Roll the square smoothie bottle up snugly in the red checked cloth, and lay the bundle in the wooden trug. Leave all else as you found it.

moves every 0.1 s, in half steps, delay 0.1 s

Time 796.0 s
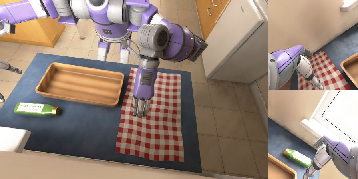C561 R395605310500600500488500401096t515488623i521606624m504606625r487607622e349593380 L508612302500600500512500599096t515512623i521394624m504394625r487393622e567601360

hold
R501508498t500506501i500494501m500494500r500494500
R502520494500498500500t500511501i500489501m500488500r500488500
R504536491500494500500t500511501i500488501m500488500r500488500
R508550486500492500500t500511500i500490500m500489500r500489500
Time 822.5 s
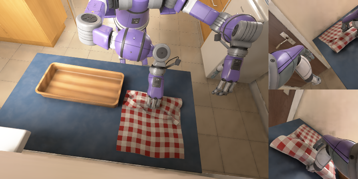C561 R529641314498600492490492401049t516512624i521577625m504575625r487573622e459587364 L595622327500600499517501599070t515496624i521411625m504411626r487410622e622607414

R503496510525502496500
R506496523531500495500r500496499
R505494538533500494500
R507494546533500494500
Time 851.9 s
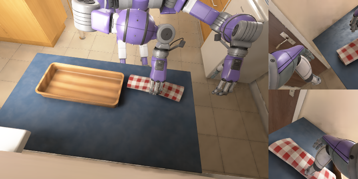C561 R532631332501600498488498401079t515499625i521594625m504594626r487595622e460573367 L594622327500600499517501599070t515496624i521411625m504411626r487410622e622607414

R500498503492500501500
hold
hold
R500514503509500501500i500498500m500499500r500499500
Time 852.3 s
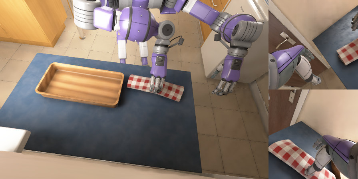C561 R532630333499600491489491401079t515499625i521594625m504594626r487595622e460572367 L594622327500600499517501599070t515496624i521411625m504411626r487410622e622607414

R501528508514498500500t500504500i500494500m500496500r500496500
R501546508513498499500i500495500
R501558506508500499500m500495500r500496500
R500554503t500501500m500500499r500497500
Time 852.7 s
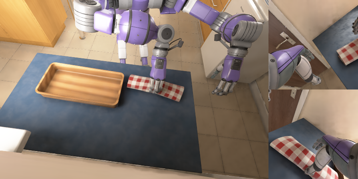C561 R532638334499600500489499401072t515503625i521589625m504591626r487591622e460578366 L594622327500600499517501599070t515496624i521411625m504411626r487410622e622607414

R500540500t500503500i500496500m500499499r500493500
R500520500t500501500i500499500m500499500r500499500
Rt500501500i500498500r500497500
Rt500506500i500496500m500496500r500496500
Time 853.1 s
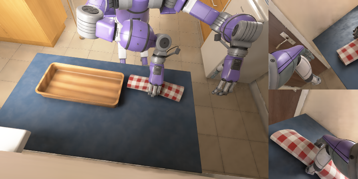C561 R532645334500600500489500401068t515505625i521587625m504589625r487587622e461580365 L594622327500600499517501599070t515496624i521411625m504411626r487410622e622607414

Rt500512500i500493500m500496500
Rm500496500r500496500
R500500500t500509499i500494500m500495500r500495500
R500502500t501513498i500491499m500492499r500494500
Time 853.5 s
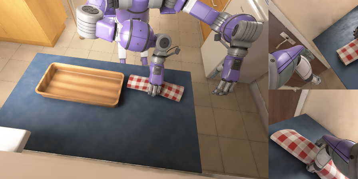C561 R532645335500600500489500401054t515513625i521581625m504585625r487582622e461580365 L594622327500600499517501599070t515496624i521411625m504411626r487410622e622607414

R500506500t501514498i500490499m500492499r500494500
Rt501514498i500489499m500493499r500495500
Rt501515498i500488499r500495500
Rm500495500
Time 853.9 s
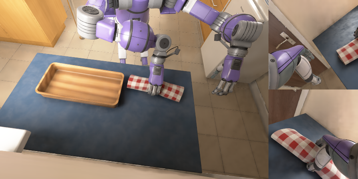C561 R532645334500600500489500401049t516514624i521579625m504578625r487577622e461581365 L594622327500600499517501599070t515496624i521411625m504411626r487410622e622607414

Rr500495499
Rt500516498
Ri499488498m500495499
Rr501497499
Rt500517497
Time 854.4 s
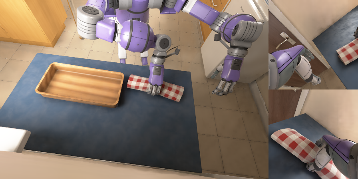C561 R532645334500600500489500401049t516514625i521578625m504577625r487576622e461581365 L594622327500600499517501599070t515496624i521411625m504411626r487410622e622607414

Ri500489499
Rr500498500
Ri500489499
R500494500
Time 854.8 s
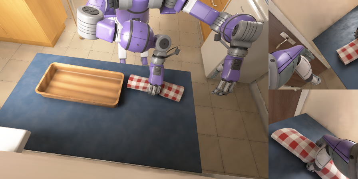C561 R532646335500600500489500401048t516514624i521578625m504577625r488576622e461581365 L594622327500600499517501599070t515496624i521411625m504411626r487410622e622607414

R500480500m501495499
R500462500
R501442498i500489498e496462509
R501430498t500517498m500495499
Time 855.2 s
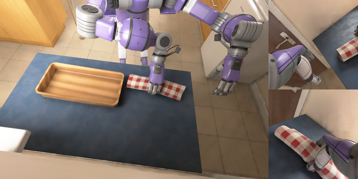C561 R532641335500600500489500401047t516514624i521577626m504577625r487576622e460577366 L594622327500600499517501599070t515496624i521411625m504411626r487410622e622607414

R500424500
R500426500502500501500
R500438500
R500458500
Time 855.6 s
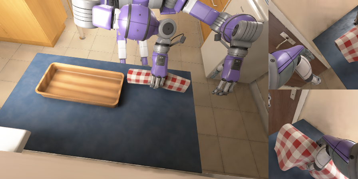C561 R532625334500600501489501401047t516514624i521577625m504576625r487576622e460570368 L594622327500600499517501599070t515496624i521411625m504411626r487410622e622607414

R500476500
Rr500497499
hold
hold
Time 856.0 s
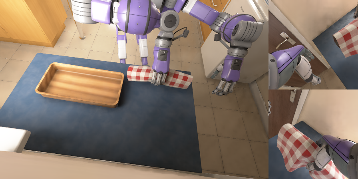C561 R532622334499600501489501401048t516514624i521577625m504576625r487576622e460568369 L594622327500600499517501599070t515496624i521411625m504411626r487410622e622607414

hold
hold
hold
hold
